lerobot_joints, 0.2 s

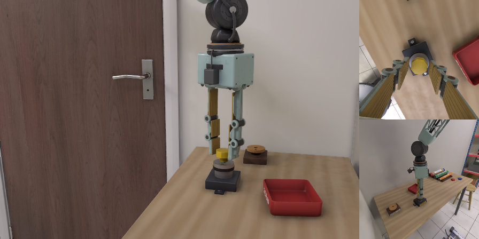R joints -26 50 92 0 38 146, 794 368 103, 0 0 -100, 86 -51 0, 51. Torso joints 153. Camera 938 -532 391, -27 93 -23, 96 28 -1
{"j1.pos": -25.7, "j2.pos": 49.8, "j3.pos": 92.5, "j4.pos": 0.0, "j5.pos": 37.8, "j6.pos": 146.2, "grip.pos": 29, "t1.pos": 153.0}

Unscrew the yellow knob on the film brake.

{"j1.pos": -25.7, "j2.pos": 49.8, "j3.pos": 92.5, "j4.pos": 0.0, "j5.pos": 37.9, "j6.pos": 146.2, "grip.pos": 17, "t1.pos": 153.0}
